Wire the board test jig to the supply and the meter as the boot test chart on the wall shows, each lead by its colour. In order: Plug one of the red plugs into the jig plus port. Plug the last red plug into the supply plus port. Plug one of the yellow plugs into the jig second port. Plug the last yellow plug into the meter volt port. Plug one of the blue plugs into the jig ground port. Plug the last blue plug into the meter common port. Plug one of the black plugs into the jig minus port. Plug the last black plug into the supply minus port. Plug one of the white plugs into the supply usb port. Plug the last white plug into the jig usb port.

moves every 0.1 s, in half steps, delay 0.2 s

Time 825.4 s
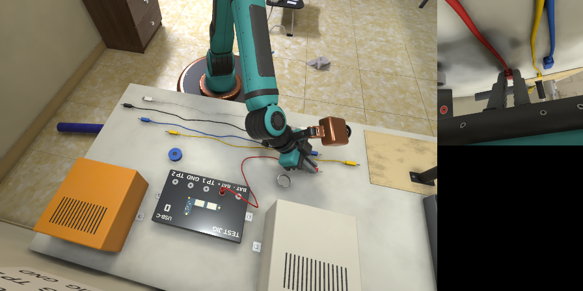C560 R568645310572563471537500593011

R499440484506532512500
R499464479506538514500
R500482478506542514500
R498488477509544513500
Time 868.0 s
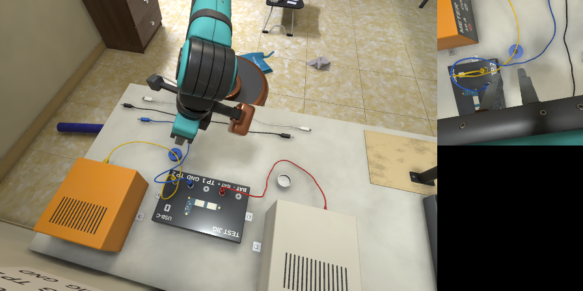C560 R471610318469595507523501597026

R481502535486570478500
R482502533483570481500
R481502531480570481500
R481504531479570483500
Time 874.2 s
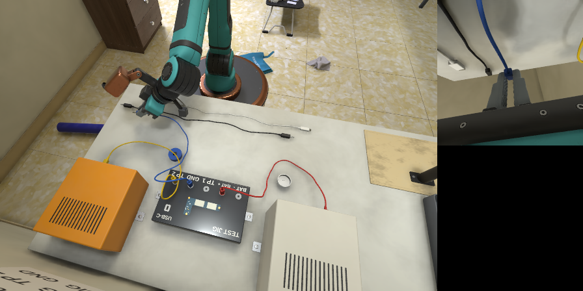C560 R429632358428570503496500400011

R492440476497452501500
R492440476497452501500
R494444475500452500500
R495452473498452499500
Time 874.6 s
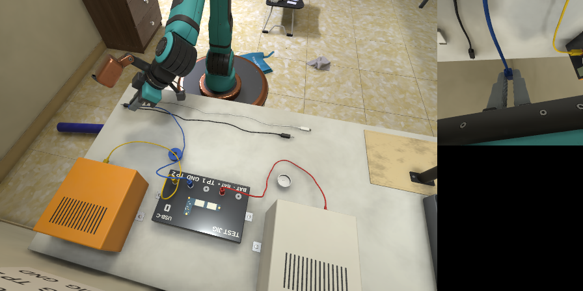C560 R427622354430570484522500402011

R496462471498452499500
R496468467498452499500
R498478463498452499500
R499488460498452499500
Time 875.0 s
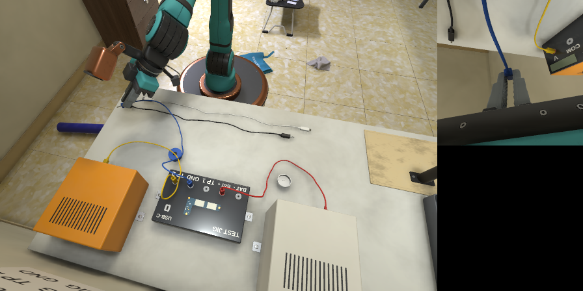C560 R426615350436570468545500411011

R499498455498452499500
R500508453498452499500
R502518450498454499500
R504528446498454499500
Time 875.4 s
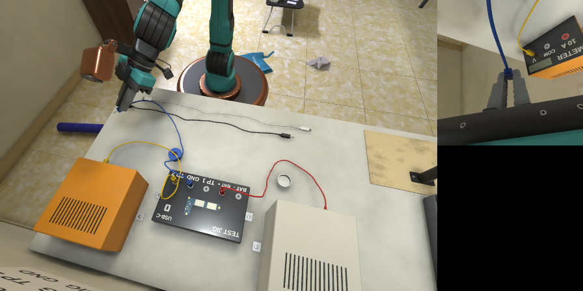C560 R426613342450570450571500429011

R504532446498454499500
R503536444498452499500
R502538441497454501500
R499540433497456501500
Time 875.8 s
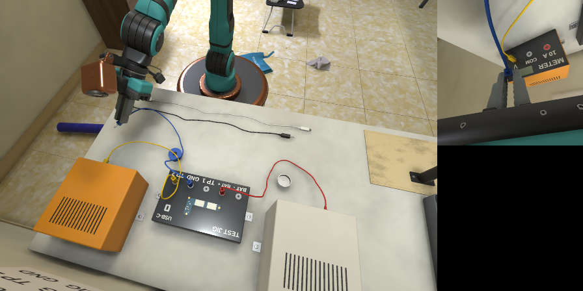C560 R427617333465570438587499450011

R496540431499464502500
R493534432500474500500
R492524447
R497512470
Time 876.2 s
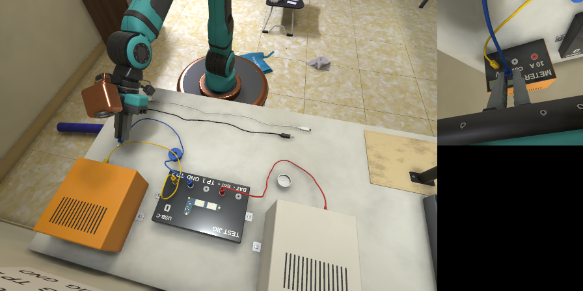C560 R426625321480570431596500472011

R499502488
hold
hold
hold
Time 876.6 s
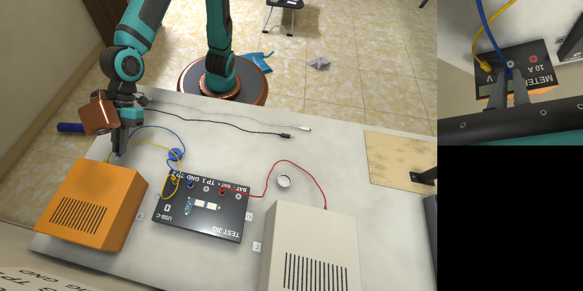C560 R425627316483570430597499476011

R500516496
R497534492
R497548488499500502500
R497546488
R497534488
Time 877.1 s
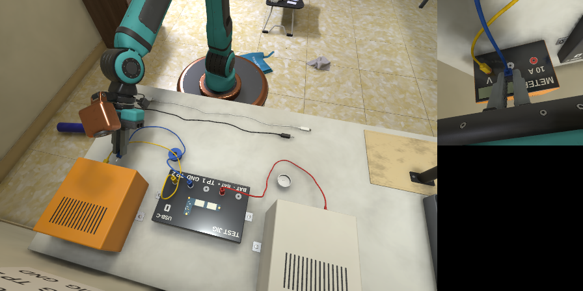C560 R425631315483570430597499476011

R497520488
R497506488
R498500486
R495498482
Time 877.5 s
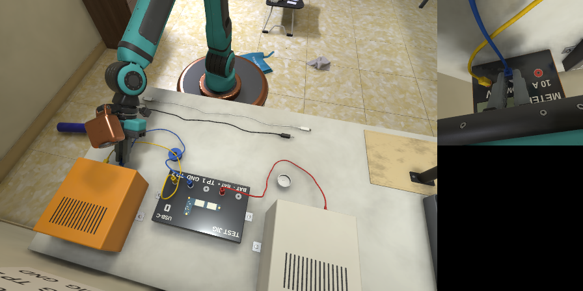C560 R424636313483569430597500476011

R495498478
R494496475
R493498472
R495498478
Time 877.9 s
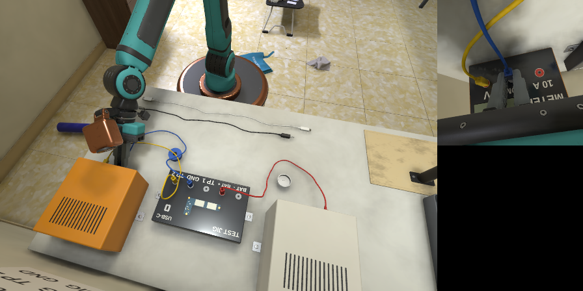C560 R424637310483570430597500476011

R497498483
R499496497
R501496503
R502496505
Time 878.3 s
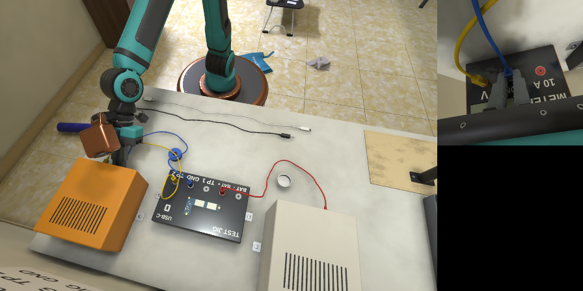C560 R423637308483570431597500476011

hold
hold
hold
hold
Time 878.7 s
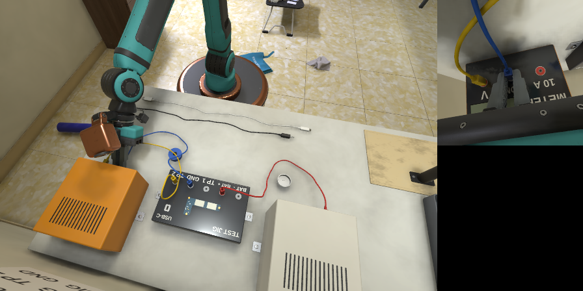C560 R423637308483569430597500476011

R503496504500498500515
hold
hold
hold
R501488507
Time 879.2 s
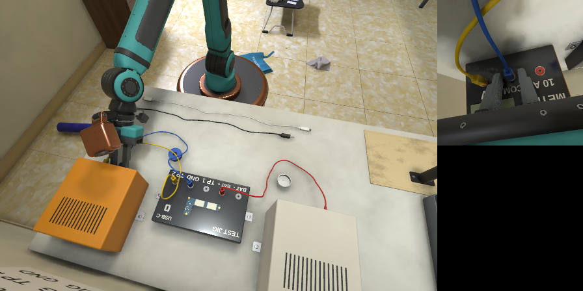C560 R423637308483569430597500477026

R505470518
R508444533500504500500
R510420549500510500500
R506422556499520502500
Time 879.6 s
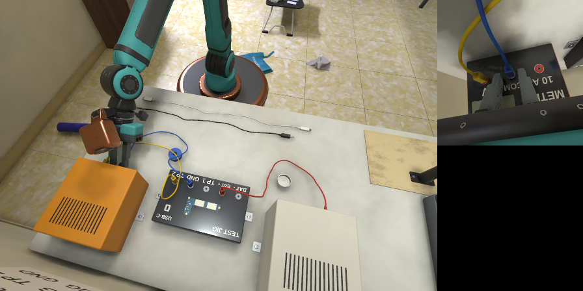C560 R423634309483569430597500477026

R499444562497530501500
R495474560497540501500
R491492560500544500500
R492496558499546502500
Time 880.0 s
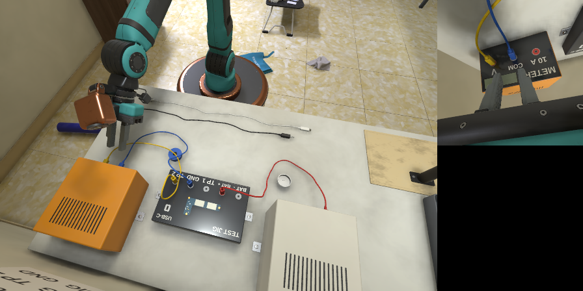C560 R424623319475569432594500465026

R491500560499546502500
R490498562499548502500
R489498564499550502500
R490498562499550502500
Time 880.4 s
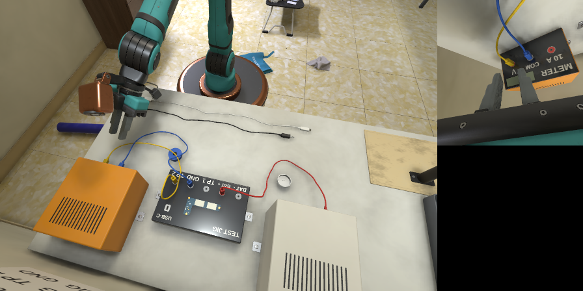C560 R422623330456569442580500439026

R491498565498550504500
R491500565499548502500
R493502565499548502500
R493502565499548502500
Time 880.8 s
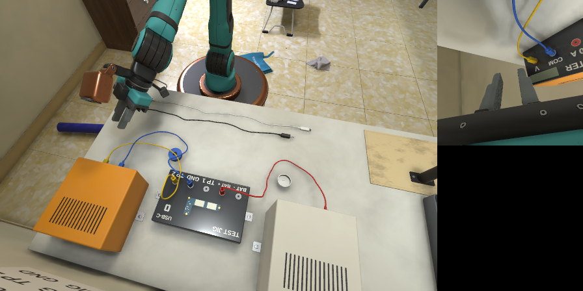C560 R420623340441568456559500420026

R495502566501550503500
R495502566501550503500
R495502566502550501500
R496502567502550501500
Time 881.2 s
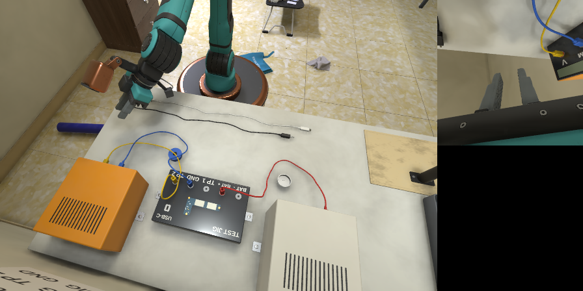C560 R419624350431567471538499408026

R496500567502548501500
R498502568502548501500
R498502568502548501500
R496512567502548501500
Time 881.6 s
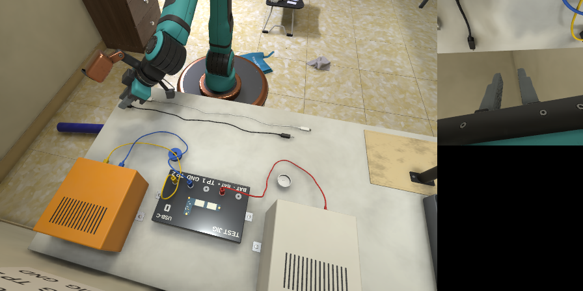C560 R418624360426566491511500401026

R489530564502546501500
R484550557502538501500
R478564541503526499500
R482558524
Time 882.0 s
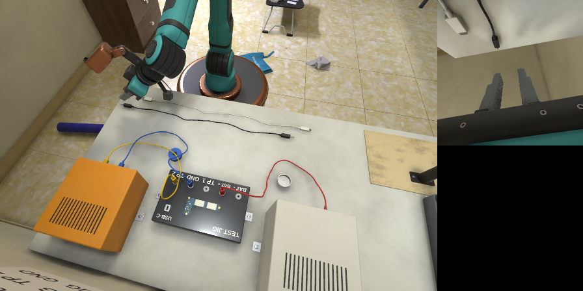C560 R416628372426565513482499402026

R488538512
R495516506500502500500
hold
hold
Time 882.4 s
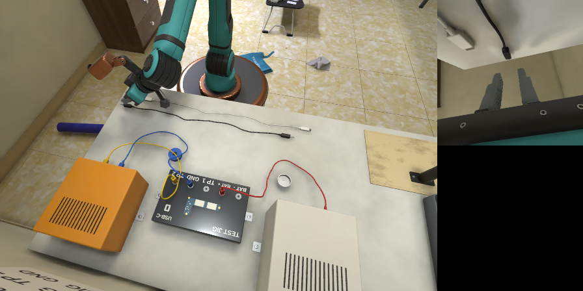C560 R414636375427566518476500403026

R502498501
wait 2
R492516503
R485532504
R481542507
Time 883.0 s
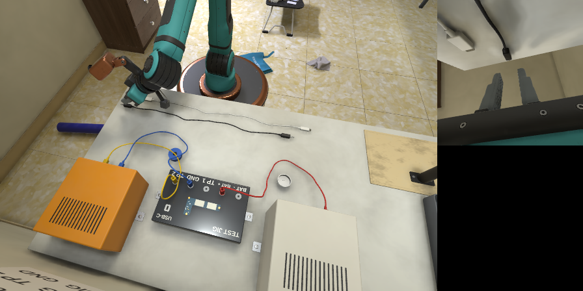C560 R413637375427566518476500403026

R484542506
R488536506
R494530504
R497518501
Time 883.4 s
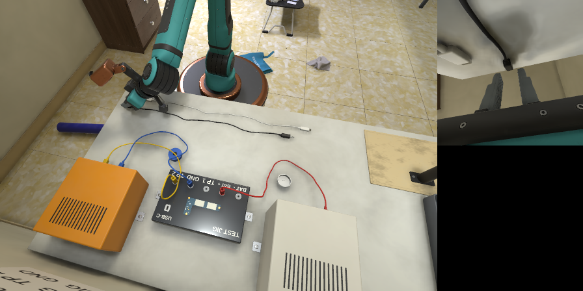C560 R410644376427566518476500403026

hold
hold
hold
R501498503500500500474
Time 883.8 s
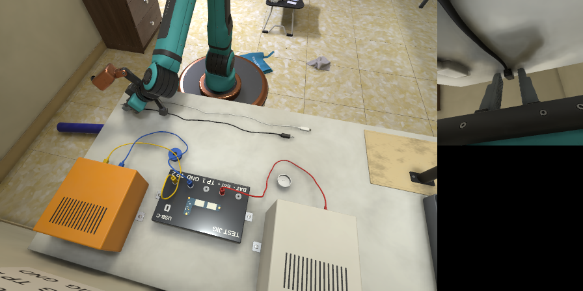C560 R410646376427566518476500403026

hold
hold
hold
R502494501
R502474501
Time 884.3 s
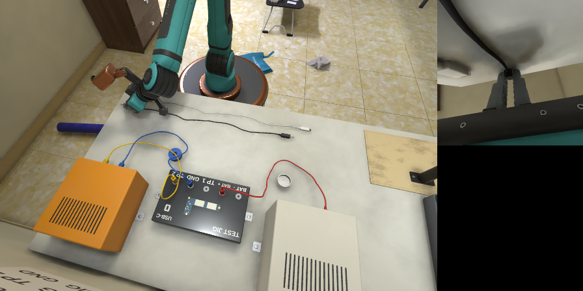C560 R410646376427566518476500403011

R504452500
R520426496498504495500
R540412491495510487500
R568418484493518477500
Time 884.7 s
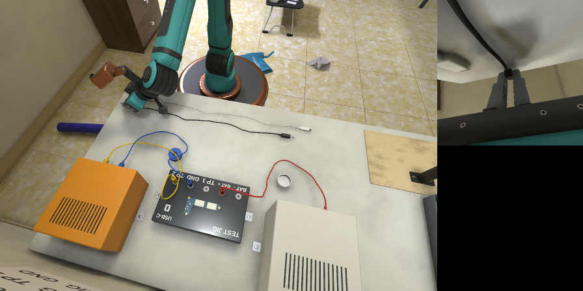C560 R410643376427566518476500403011

R589434476490524471500
R604448473488526465500
R609454468486528464500
R611454469484528464500
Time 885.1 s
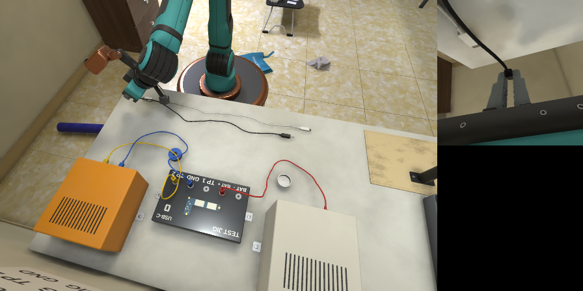C560 R422629373438575522466499406011

R611454469483528465500
R611454467482528464500
R611454467481528466500
R612454465479528465500
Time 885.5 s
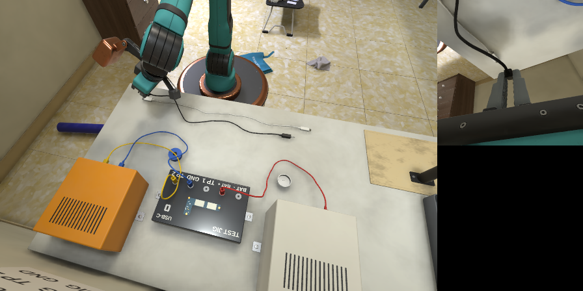C560 R440622368457588523452499412011

R612452465478528467500
R610452465475528468500
R609452464475528470500
R606456460473528469500
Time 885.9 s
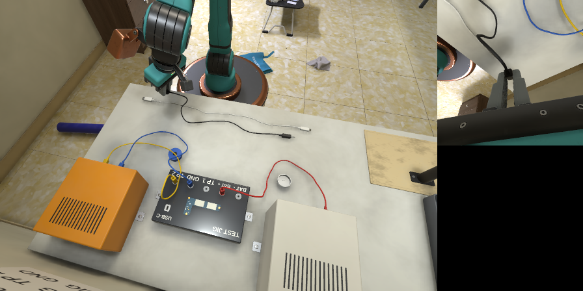C560 R458614362478596517438500421011

R600462453472528471500
R593470445471528473500
R586480437470528474500
R577490428470528474500
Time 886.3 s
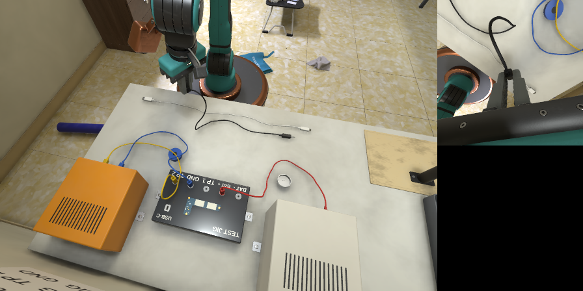C560 R476607355496600504426499432011

R570500420467528475500
R559510411467528477500
R552518405466528479500
R548524401465528481500
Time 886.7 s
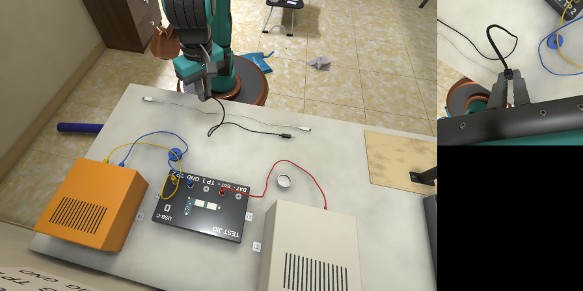C560 R489606343509599486416500445011

R543528397464530483500
R542530396463530484500
R540530395462530486500
R540528395461528488500
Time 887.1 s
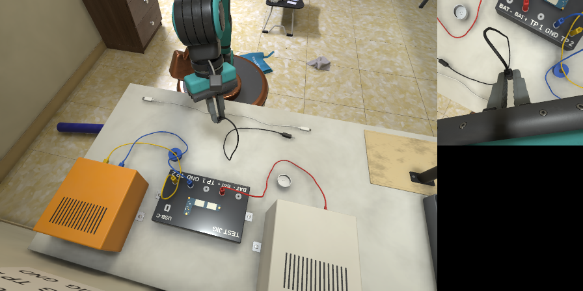C560 R496609328515594468410500457011

R537530396463528489500
R534548403467524491500
R527564413472520493500
R519572434479514497500
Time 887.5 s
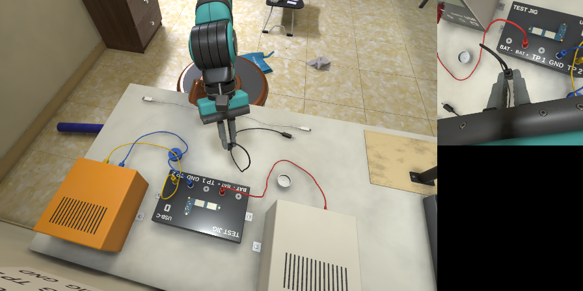C560 R504615308514582445403500475011

R512568457
R503546479
hold
hold
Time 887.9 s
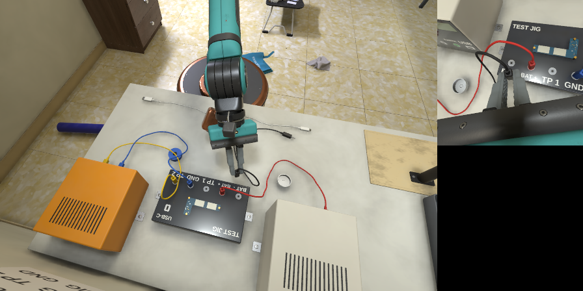C560 R507625298512576436402500482011

R499500502
hold
hold
hold
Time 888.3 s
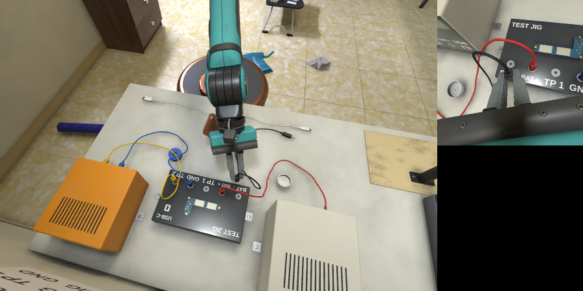C560 R507628297511575435402500482011

R503504484
R505508467
R507514454
R506514456498498499500
R505512471
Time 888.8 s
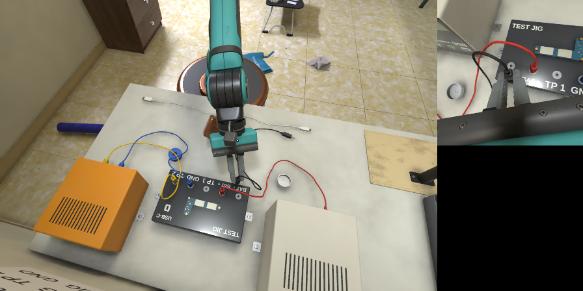C560 R508630293511576436402500482011

R502512486
R500510496
R500512500
R499516502
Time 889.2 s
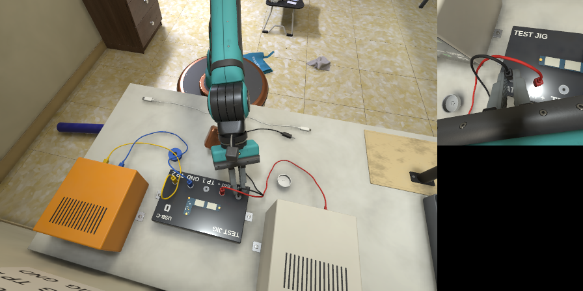C560 R509632288512575435402500482011

R499520502
R498526504
R499528502
R499522502
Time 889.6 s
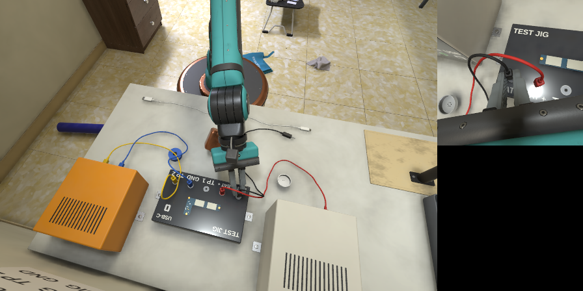C560 R509634288512575435402500482011

hold
R499504502
R499496502
R499494502
